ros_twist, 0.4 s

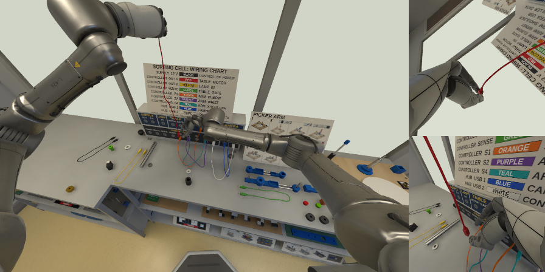R 694 98 989, -16 62 -77, 97 24 -1, 17, tips 15 27 134, 16 74 135, 7 47 80, -11 44 71. L 716 133 1448, 100 3 -4, -3 100 0, 0, tips 17 -40 134, 17 -62 136, 7 -49 68, -11 -47 60. Base. Camera 139 -2 1499, 72 -3 -70, -3 -100 0

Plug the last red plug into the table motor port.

right_twist: {linear: {x: -0.036, y: 0.022, z: 0.005}, angular: {x: 0.01, y: -0.02, z: 0.04}}
right_gripper: {position: 0.017}
right_thumb: {thumb_x: 0.000, thumb_y: 0.000, thumb_z: 0.000}
right_index: {index_x: 0.000, index_y: 0.000, index_z: 0.000}
right_middle: {middle_x: 0.000, middle_y: 0.000, middle_z: 0.000}
right_ring: {ring_x: 0.000, ring_y: 0.000, ring_z: 0.000}
left_twist: {linear: {x: 0.000, y: 0.000, z: 0.000}, angular: {x: 0.00, y: 0.00, z: 0.00}}
left_gripper: {position: 0.000}
left_thumb: {thumb_x: 0.000, thumb_y: 0.000, thumb_z: 0.000}
left_index: {index_x: 0.000, index_y: 0.000, index_z: 0.000}
left_middle: {middle_x: 0.000, middle_y: 0.000, middle_z: 0.000}
left_ring: {ring_x: 0.000, ring_y: 0.000, ring_z: 0.000}
cmd_vel: {linear: {x: 0.000, y: 0.000}, angular: {z: 0.000}}
